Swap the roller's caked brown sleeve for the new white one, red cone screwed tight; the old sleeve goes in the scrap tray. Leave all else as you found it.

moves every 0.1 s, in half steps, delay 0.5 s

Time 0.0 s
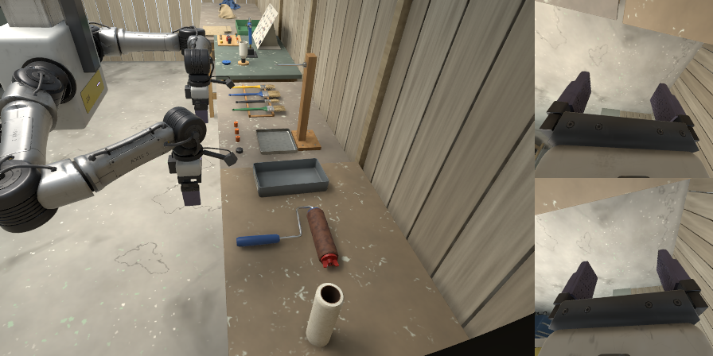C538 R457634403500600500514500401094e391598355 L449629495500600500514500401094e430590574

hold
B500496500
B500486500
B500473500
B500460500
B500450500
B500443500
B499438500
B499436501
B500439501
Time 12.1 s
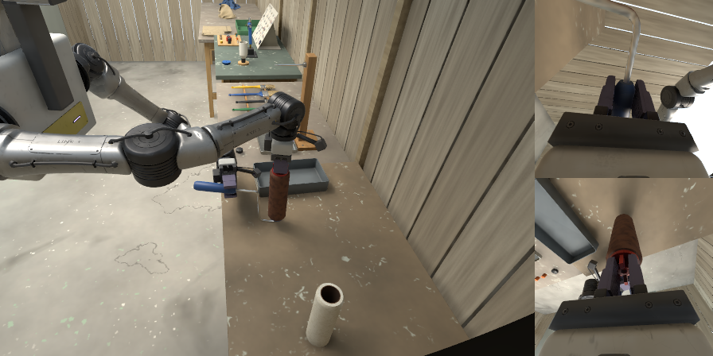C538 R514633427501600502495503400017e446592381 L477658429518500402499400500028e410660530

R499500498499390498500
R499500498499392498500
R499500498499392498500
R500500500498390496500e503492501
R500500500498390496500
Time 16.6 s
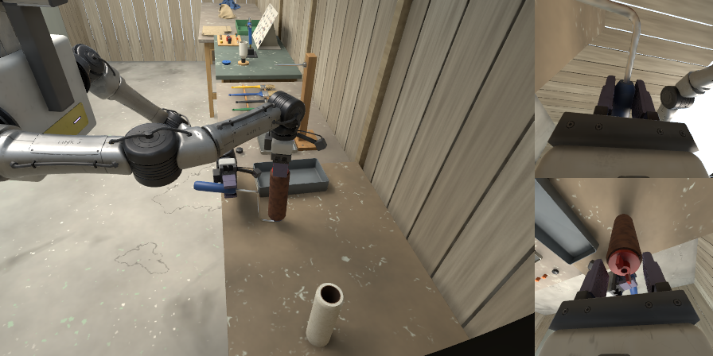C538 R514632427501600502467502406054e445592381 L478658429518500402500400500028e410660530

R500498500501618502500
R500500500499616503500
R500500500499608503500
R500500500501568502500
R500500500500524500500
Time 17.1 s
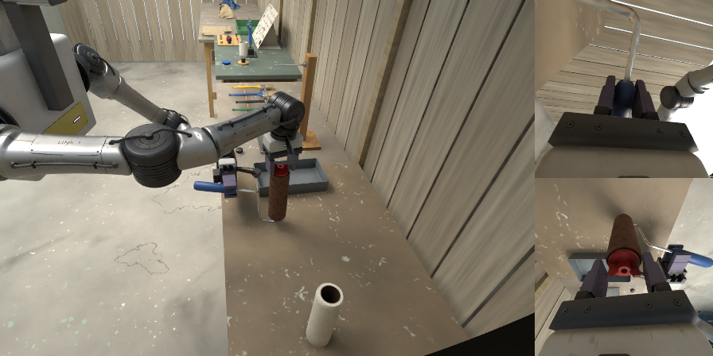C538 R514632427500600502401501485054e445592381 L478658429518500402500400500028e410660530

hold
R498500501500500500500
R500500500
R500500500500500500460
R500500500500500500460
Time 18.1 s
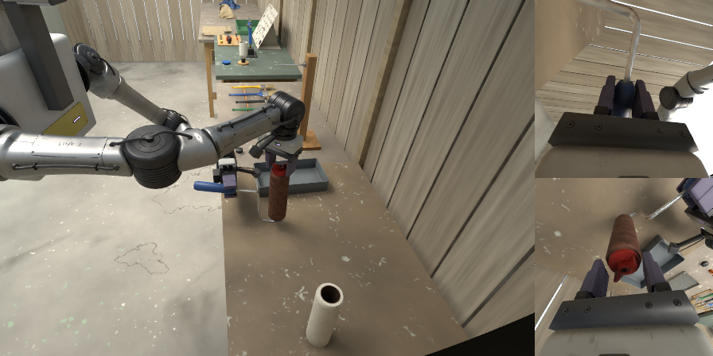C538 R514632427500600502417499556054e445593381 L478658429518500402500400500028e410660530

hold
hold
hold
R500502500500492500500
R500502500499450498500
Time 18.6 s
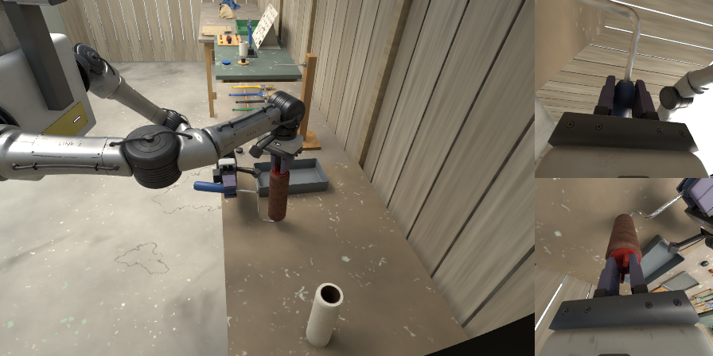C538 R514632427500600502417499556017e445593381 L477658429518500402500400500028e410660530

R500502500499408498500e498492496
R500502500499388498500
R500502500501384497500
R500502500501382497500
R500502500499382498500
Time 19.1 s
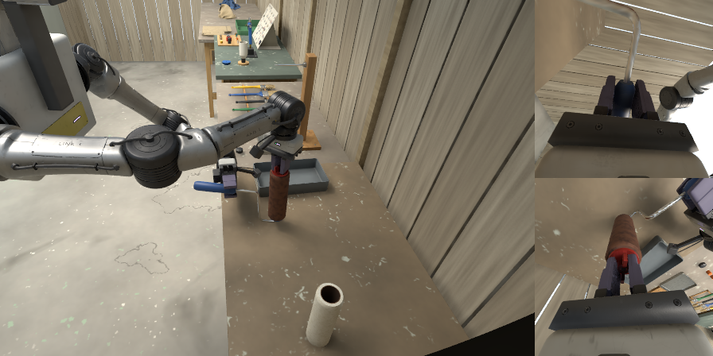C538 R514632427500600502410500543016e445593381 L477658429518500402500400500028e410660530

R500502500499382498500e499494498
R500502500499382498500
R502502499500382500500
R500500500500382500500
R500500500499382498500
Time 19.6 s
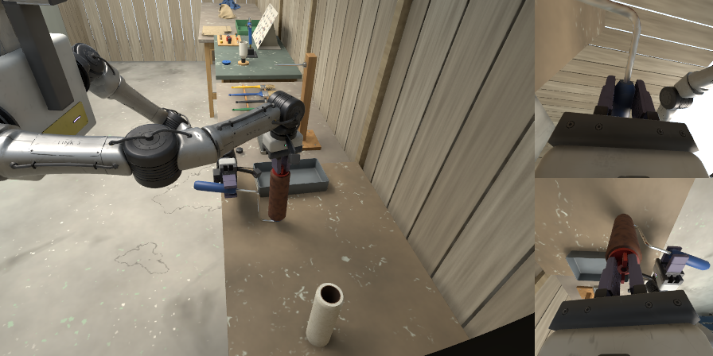C538 R514632427501600502419502441016e445592381 L478657429518500402500400500028e410660530

R500500500499382498500e501494502
R502500499499382498500
R502500499499382498500
R500500500499382498500
R500500500499382498500e501496502
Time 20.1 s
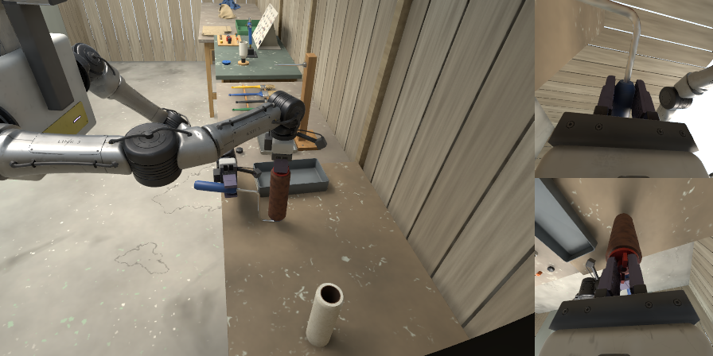C538 R514632427501600502515502401016e445592380 L478657429519499402501400501028e410660530

R500500500499382498500
R500500500497382499500
R500500500497382499500
R500500500497384499500e500492504
R499500498497382499500
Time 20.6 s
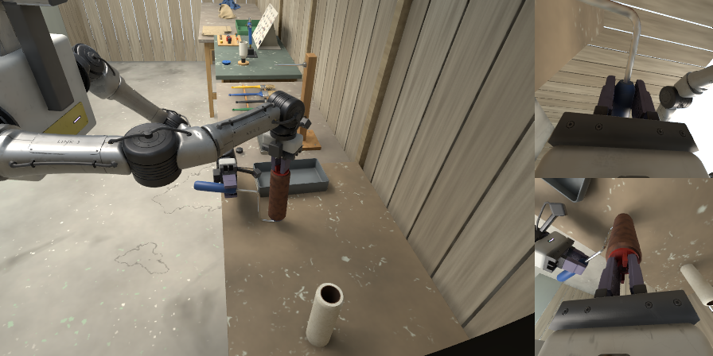C538 R514632427501600502595499468016e446591380 L478657429519499402500400501028e410660530

R499500498497382499500
R498500501499382498500
R498500501499382498500
R500500500497382499500e500492500
R500500500497392499500
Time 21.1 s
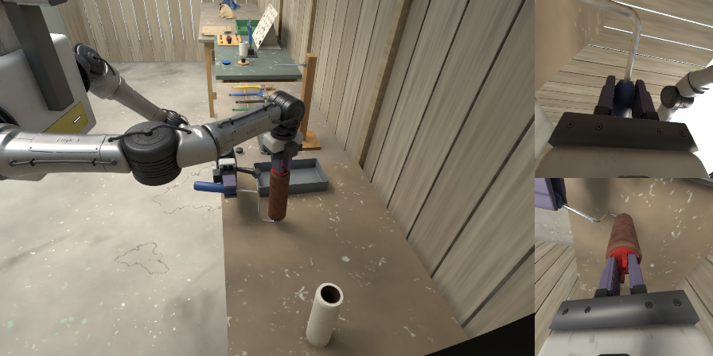C538 R514632427501600503572498570016e446590380 L478658429518499402500400501028e409660530

R499500498497432499500
R499502498500474500500
hold
R500502500498500501500
hold
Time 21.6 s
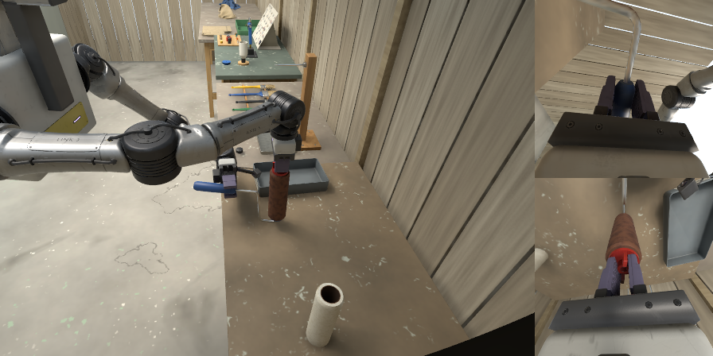C538 R514632427501600502474498596016e446590381 L477658429518500402500400500028e410660530

R497502499498500501538
R499502498498504501500
R499502498498506501500
R500502500498508501500
R500500500500516500500
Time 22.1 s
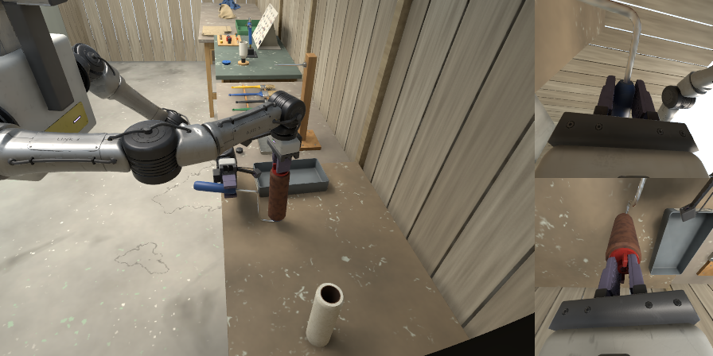C538 R514632427501600502463498593016e446590381 L477658429518500402500400500028e410660530

R500498500500554500500
R500498500499594503500
R500500500499612503500e499498503
R500500500501616502500
R500500500501616502500
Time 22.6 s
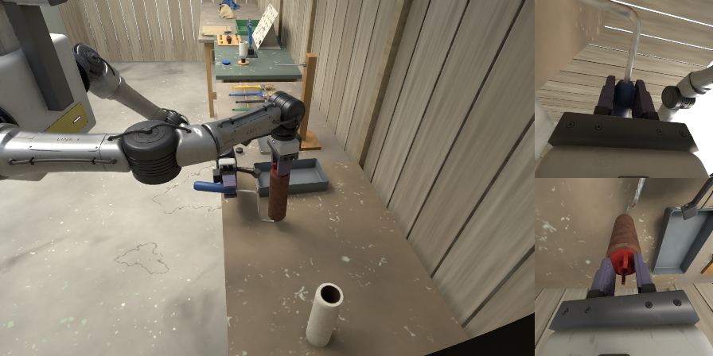C538 R514632427501600502469498595040e446590381 L477658429518500402500400500028e410660530

R500500500501616502500
R499500503501618502500e500498500 Le500502500
R500500500501616502500
R500500500502616504500
R500500500502616504500
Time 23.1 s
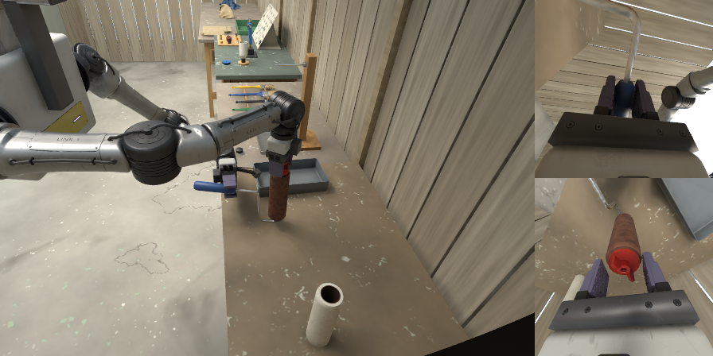C538 R514632426501600502562498578054e446591381 L477658429518500402500400500028e410660530

R500500500499616503500e502496504
R500500500499618503500
R500500500501616502500
R500500500501616502500
R500500500501616502500
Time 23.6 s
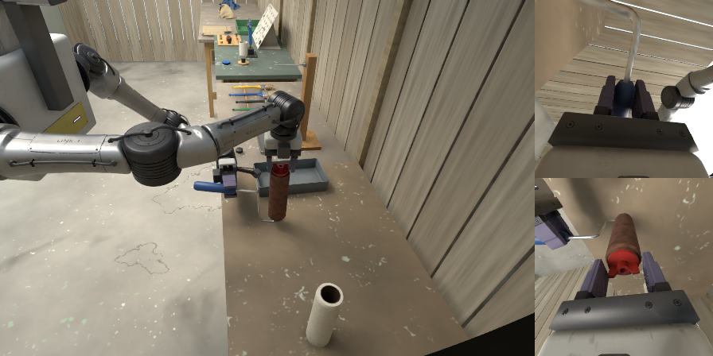C538 R514632427501600503598500482054e446591380 L477658429518500402500400500028e410660530

R500500500501618502500e504498503
R500500500502618504500
R500500500501616502500
R500502500501616502500
R500500500501616502500e503498501
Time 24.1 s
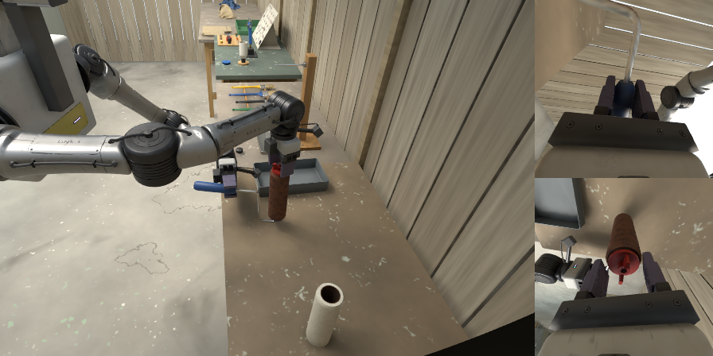C538 R514632427501600502530501405054e445592381 L477658429518500402500400500028e410660530

R500498500501616502500
R502498499501616502500
R500500500502618504500
R500500500501616502500e500500500
R500500500499616503500 Le501494502
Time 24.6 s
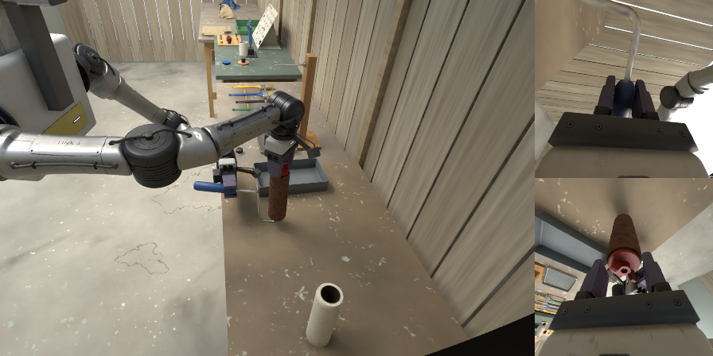C538 R514632427501600502429502429054e445592381 L477658429518500402500400500028e410660530

R500500500501608502500
R501502502501568502500
R500498500500526500500
hold
hold
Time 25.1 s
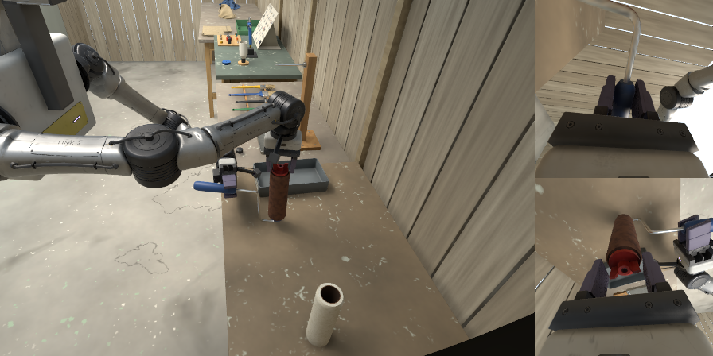C538 R514632426501600502404500529054e445592381 L477658429518500402500400500028e410659530

R500502500500498500460
R500500500500500500460
R500500500500500500460
hold
R500500500500500500460
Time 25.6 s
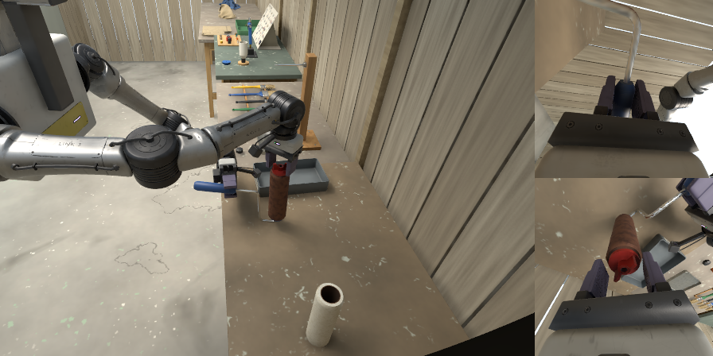C538 R514632427501600502418500557054e445593381 L478658429518500402500400500028e410660530

R500500500500500500462
hold
hold
hold
hold
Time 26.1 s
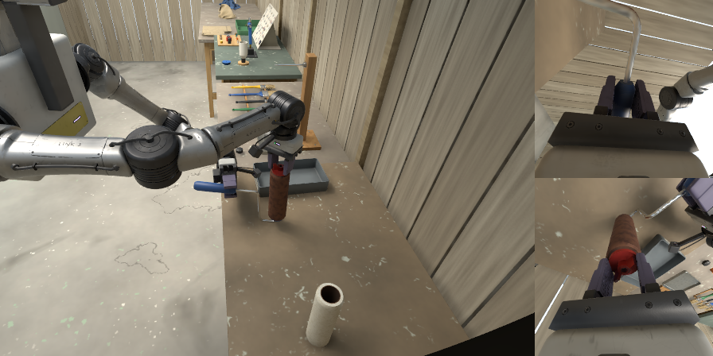C538 R514632427501600502418500557031e445593381 L478658429518500402500400500028e410660530

R500500500500492500500
R500500500500452500500e500492500
R500500500499408498500
R500500500499386498500
R500500500499382498500
R500500500499382498500
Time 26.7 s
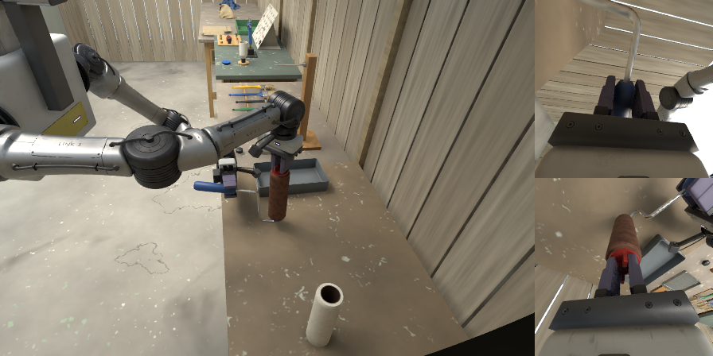C538 R514632427501600502417499556016e445593381 L478658429518500402500400500028e410660530

R500500500499382498500e499494498
R500500500499382498500
R500500500500382500500
R500500500500382500500
R502500499499380498500e501490502
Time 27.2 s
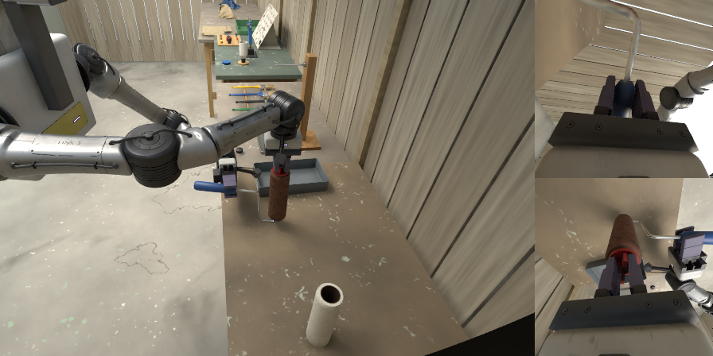C538 R514632427501600502404501471016e445593381 L478658429518500402500400500028e410660530

R500500500499382498500
R500500500499382498500
R500500500499382498500
R500500500499382498500
R500500500499382498500
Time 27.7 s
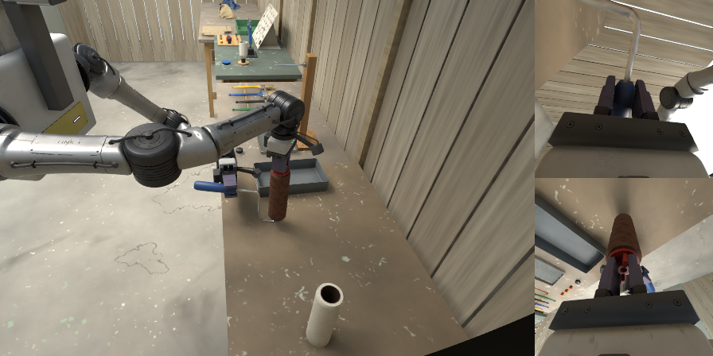C538 R514632427501600502482502402016e446591381 L478657429519500402500400501028e410660530

R500500500499380498500e501494502
R500500500497382499500
R500500500497382499500
R500500500497382499500
R500500500499382498500
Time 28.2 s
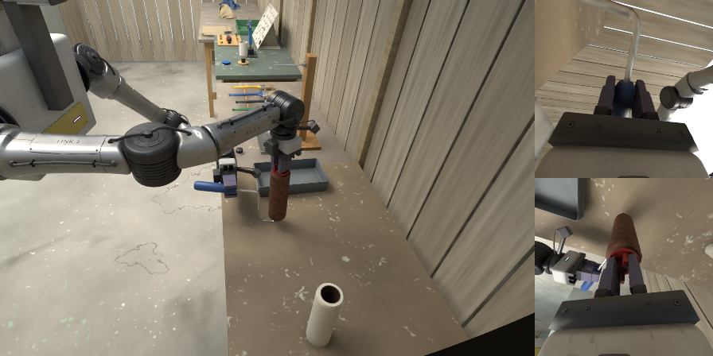C538 R514632427501600502579500439016e446591380 L478657429519499402500400501028e410660530

R499500498499382498500e501492502 Le504498503
R499500498497382499500
R500500500497382499500
R498500501497382499500
R499500498499382498500
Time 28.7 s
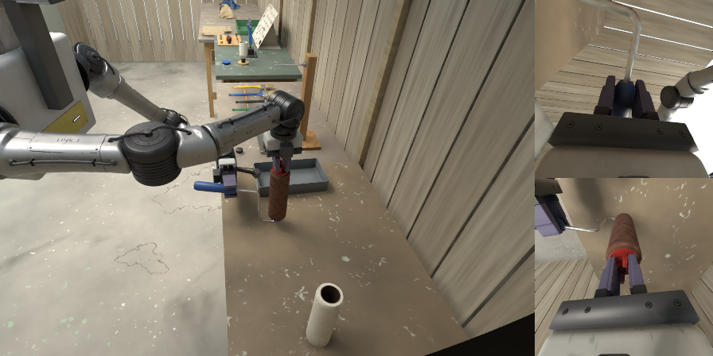C538 R514632427501600502590498543016e445591380 L478658429519499402500400501028e409660530

R499500498499388498500
R500500500498430501500e499492503
hold
R499500498498496501500
hold
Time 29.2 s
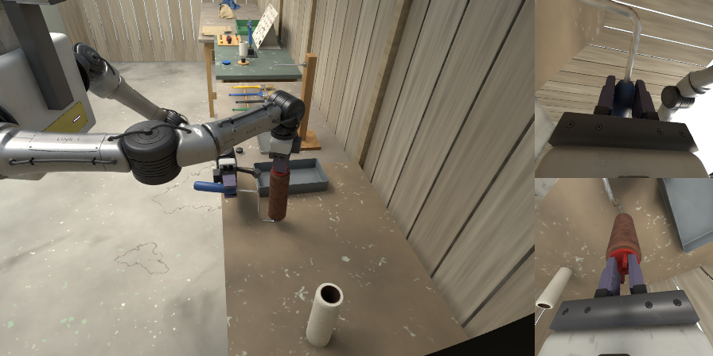C538 R514632427501600502503498600016e446590380 L477658429518499402500400501028e410660530

R499500498
R500500500498502501538
R500500500498504501500
R499500498498506501500
R499500498498508501500
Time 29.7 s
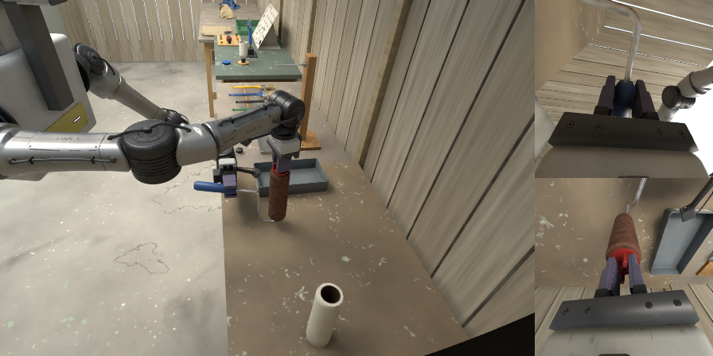C538 R514632427501600503462498592016e446590380 L477658429518500402500400500028e410660530

R500500500498516501500
R499500503501552502500
R499500503501592502500
R500500500499612503500
R500500500499618503500e498500501
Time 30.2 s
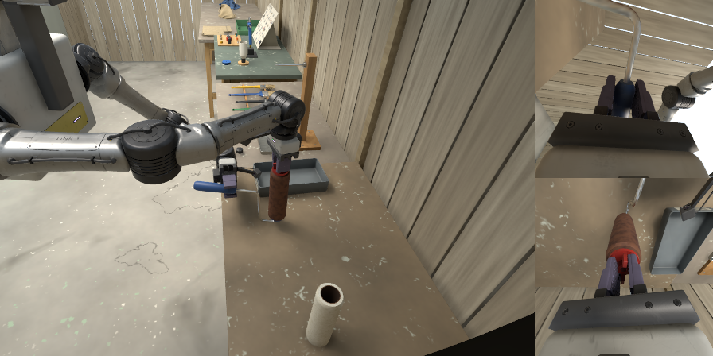C538 R514632426501600502465498594025e446590380 L477658429518500402500400500028e410660530

R500500500501618502500
R500500500501616502500
R500500500501616502500e503498501
R500500500501616502500
R500500500501616502500
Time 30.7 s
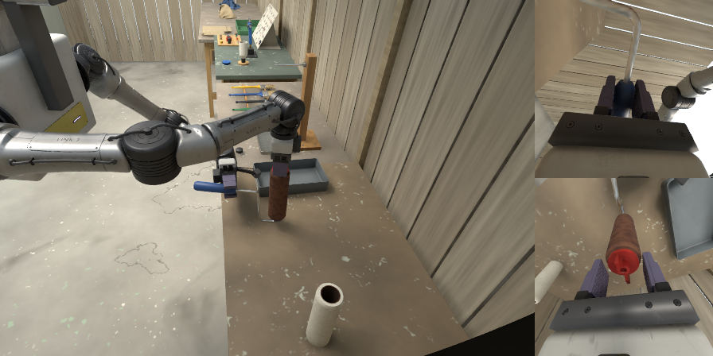C538 R514632427500600502533498594054e446590381 L477658429518500402500400500028e410660530

R500500500502618504500
R500500500502616504500e500498500
R500500500499616503500
R500500500499616503500
R500500500501618502500
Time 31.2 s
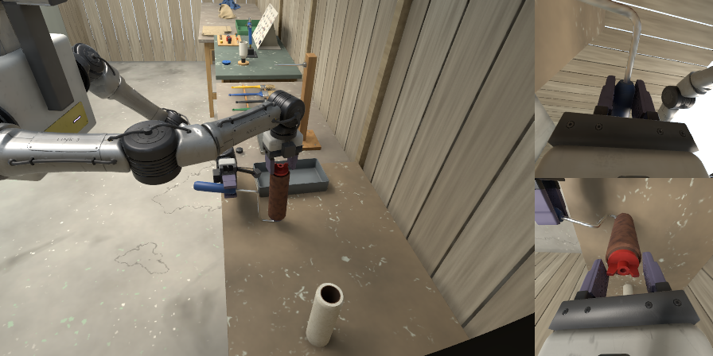C538 R514632427501600502599499515054e446591380 L477658429518500402500400500028e410660530

R500500500501618502500e498502496
R500500500501616502500
R500500500501616502500
R500500500502616504500e499498498
R500500500501616502500
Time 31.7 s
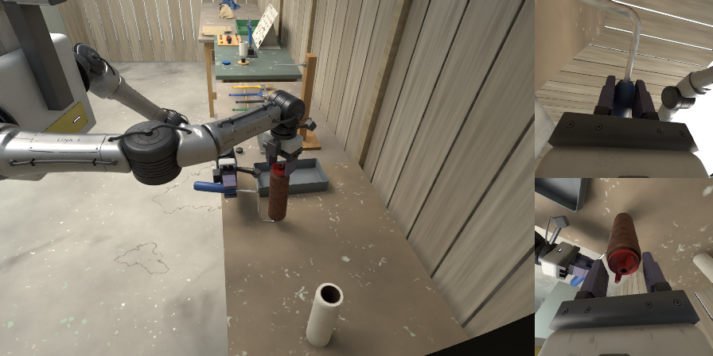C538 R514632427501600502559501420054e446591381 L477658429518500402500400500028e410660530

R502498499501618502500
R500500500501618502500
R500500500501616502500
R501500502499616503500e497496504
R501500502502616504500
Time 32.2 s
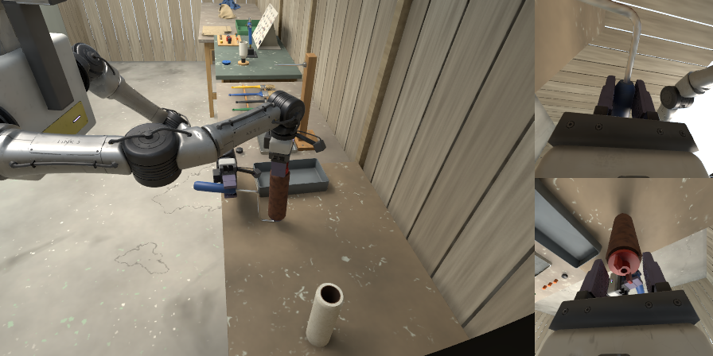C538 R514632427501600502457502410054e446591381 L477658429518500402500400500028e410660530

R500500500501616502500
R499502498501608502500
R500500500501568502500
R500500500500526500500
hold
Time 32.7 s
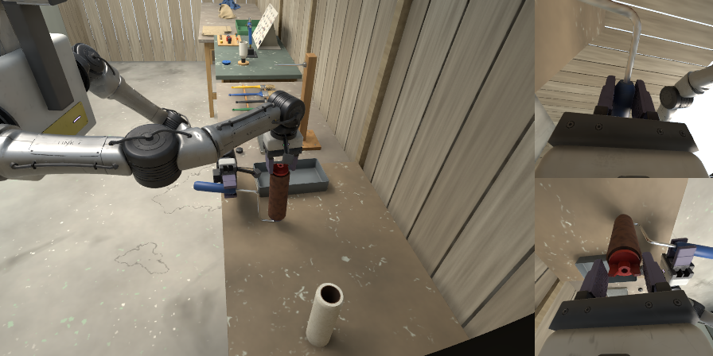C538 R514632427501600502400501497054e445592381 L477658429518500402500400500028e410660530

R500500500
R500500500500498500460
R500500500500498500460
R500500500500500500460
hold
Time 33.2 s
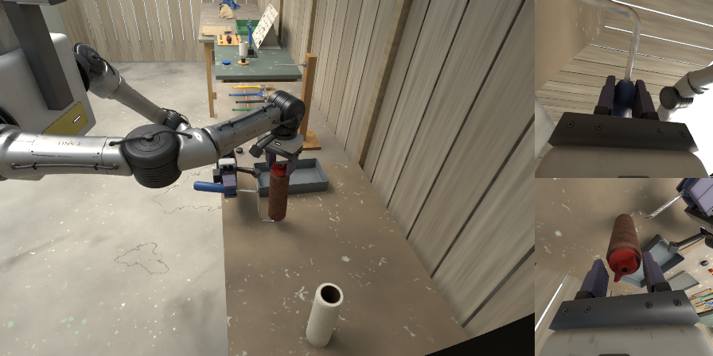C538 R514632427501600502418500557054e445593381 L477658429518500402500400500028e410660530

R500500500500500500460
R500500500500500500460
R500500500500500500490
R500500500500500500490
R501500502500500500491
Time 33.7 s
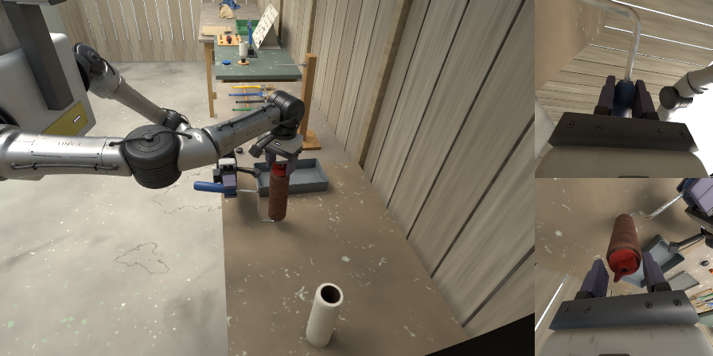C538 R514632427501600502417500556046e445593381 L477658429518500402500400500028e410660530

R501500502500500500492
R500500500500500500475
hold
hold
hold
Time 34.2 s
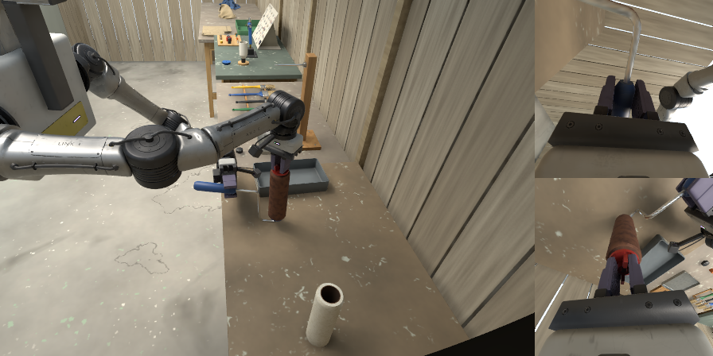C538 R514632426501600502417500556021e445593381 L478658429518500402500400500028e410660530

R500500500500492500500
R500500500500450500500
R500500500499406498500e499494498
R500500500499386498500
R500500500499384498500
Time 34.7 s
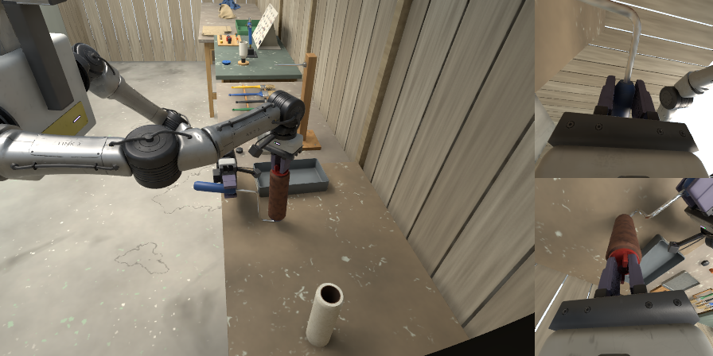C538 R514632427501600502417499556016e445593381 L477658429518500402500400500028e410660530

R500500500499382498500
R500500500499382498500e500494500
R502500499499382498500
R500500500499382498500
R500500500499382498500
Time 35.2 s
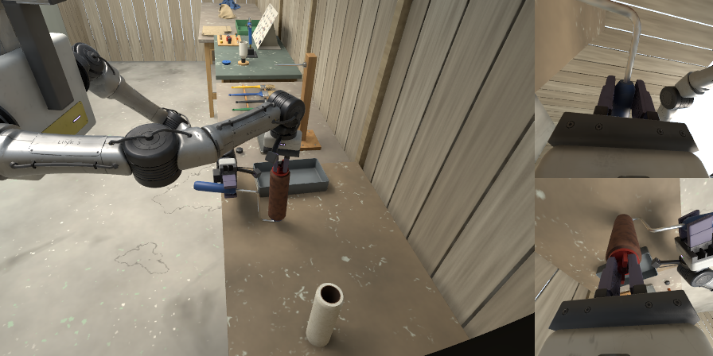C538 R514632427501600502400501492016e445592381 L478658429518500402500400500028e410659530

R500500500499382498500e500494500
R502500499500382500500
R502500499500382500500
R500500500499382498500
R500500500499382498500e501494502
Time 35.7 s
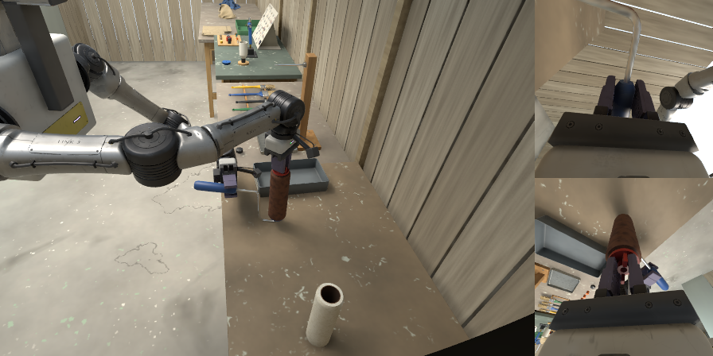C538 R514632427501600502462502408016e446592380 L478657429518500402501400501028e410660530

R500500500499382498500
R500500500499382498500
R500500500497384499500
R500500500497382499500
R500500500499382498500e501494502
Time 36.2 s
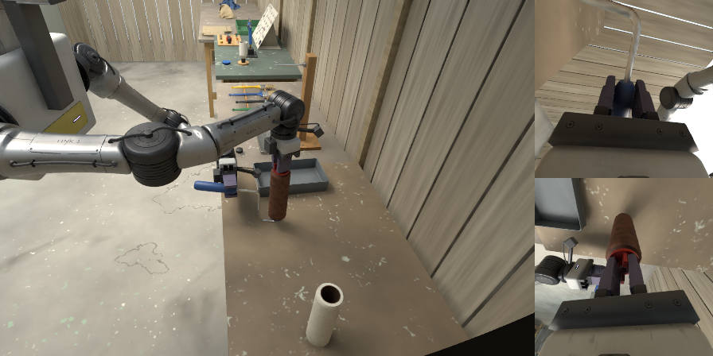C538 R514632427501600502565501424016e446591380 L478657429519499402501400501028e410660530

R500500500499382498500
R500500500497382499500
R498500501497382499500
R499500498497382499500e501494502
R499500498499382498500
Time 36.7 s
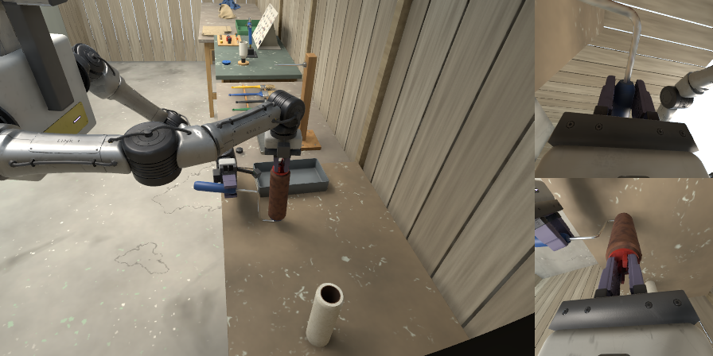C538 R514632427501600502597498523016e446591380 L478658429519499402500400501028e410660530

R499500498497382499500
R498500501497390499500
R500500500497430499500
R499500498498474501500
hold
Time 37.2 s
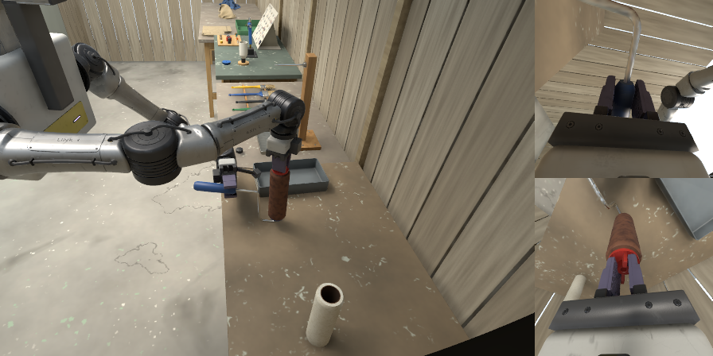C538 R514632427501600503524497597016e446590380 L477658429518499402500400501028e410660530

hold
R499500498498504501538
R499500498498506501500
R500500500498508501500
R500500500499516503500
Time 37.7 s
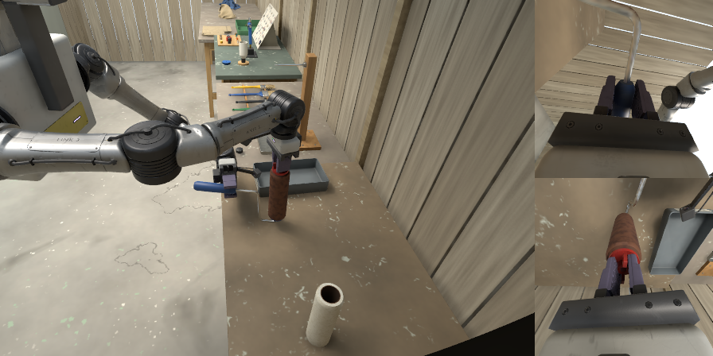C538 R514631427501600503461498592016e446590380 L477658429518500402500400500028e410660530

R498500501499554503500e501494502
R500500500499594503500
R500498500501612502500
R501500502501616502500
R500500500499616503500e500496500
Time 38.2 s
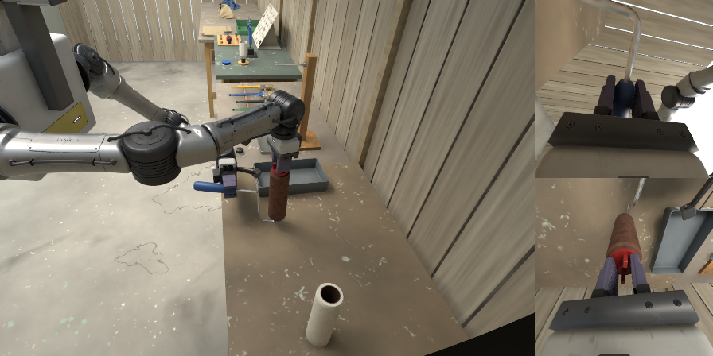C538 R514632427501600502466498594031e446590381 L477658429518500402500400500028e410660530

R500500500499616503500
R500498500501616502500
R500500500501616502500
R500500500501616502500
R500500500501616502500e500498500 Le500500500
